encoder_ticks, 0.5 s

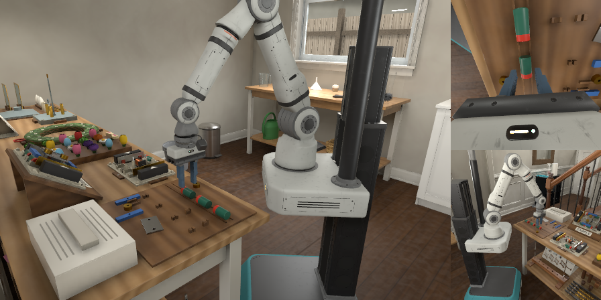R joints -27 21 127 0 32 72, 421 186 52, 0 0 -100, 70 71 0, 34. Torso joints 406. Base. Camera 257 1040 459, 5 -94 -33, -100 -6 0
1737,2284,3494,2048,2414,2866,34,406,0,0,2048

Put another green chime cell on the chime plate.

1737,2324,3501,2048,2367,2866,34,406,0,0,2048
